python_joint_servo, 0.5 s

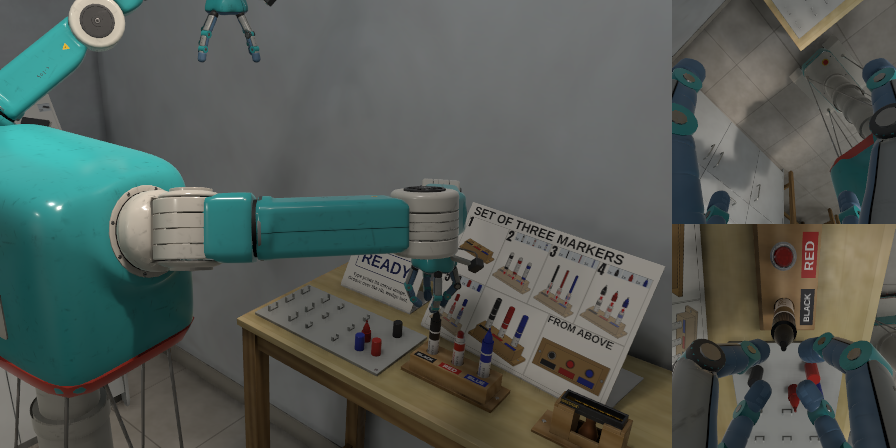R joints 71 69 -78 80 94 -77 -103, 516 -420 151, 0 -1 -100, -62 78 -1, 31, tips 0 -22 123, 23 0 123, 0 22 123, -22 0 123. L joints 139 13 -136 18 -12 116 -61, 476 50 578, 0 0 -100, 0 -100 0, 126, tips 0 73 123, 73 0 123, 0 -73 123, -73 0 123. Torso joints 493. Base. Camera -488 -851 751, 77 51 -38, 56 -83 3
right.servo_j([1.244, 1.199, -1.360, 1.400, 1.636, -1.343, -1.791])
right.gripper.move(0.031)
right.move_thumb(0.000, -0.022, 0.123)
right.move_index(0.023, 0.000, 0.123)
right.move_middle(0.000, 0.022, 0.123)
right.move_ring(-0.022, 0.000, 0.123)
left.servo_j([2.426, 0.222, -2.375, 0.306, -0.212, 2.032, -1.062])
left.gripper.move(0.126)
left.move_thumb(0.000, 0.073, 0.123)
left.move_index(0.073, 0.000, 0.123)
left.move_middle(0.000, -0.073, 0.123)
left.move_ring(-0.073, 0.000, 0.123)
torso.move(0.493)
base.move(0.000, 0.000, 0.000)

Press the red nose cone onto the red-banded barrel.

right.servo_j([1.288, 1.021, -1.398, 1.485, 1.570, -1.336, -1.282])
right.gripper.move(0.032)
right.move_ring(-0.023, 0.000, 0.123)
left.servo_j([2.428, 0.225, -2.375, 0.316, -0.211, 2.025, -1.061])
